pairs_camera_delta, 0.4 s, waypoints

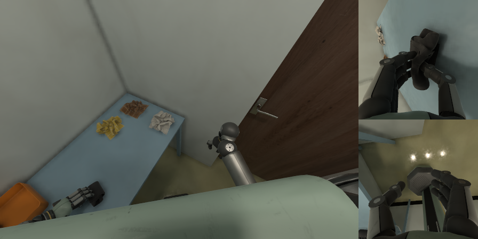R 218 182 758, 0 57 82, 85 43 -30, 57, tips 0 -38 145, 23 36 147, 0 36 147, -23 36 147. L -493 408 709, 49 -14 86, -39 85 36, 8, tips 0 11 143, 23 -12 146, 0 -15 147, -23 -11 145. Base. Head -9 54. Camera 1658, 0 -58 -81

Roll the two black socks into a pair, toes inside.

R: position x=+0 y=+0 z=+0 grip=+1 thumb thumb_x=+0 thumb_y=+0 thumb_z=+0 index index_x=+0 index_y=+1 index_z=+0 middle middle_x=+0 middle_y=+0 middle_z=+0 ring ring_x=+0 ring_y=+0 ring_z=+0 | L: position x=+4 y=-4 z=+4 rotation rx=-0.3 ry=-0.3 rz=+0.0 grip=-8 thumb thumb_x=+0 thumb_y=-4 thumb_z=-1 index index_x=+0 index_y=+3 index_z=-1 middle middle_x=+0 middle_y=+6 middle_z=-2 ring ring_x=+0 ring_y=+1 ring_z=+0 | base forward=+0 left=+0 turn_left=+0.0
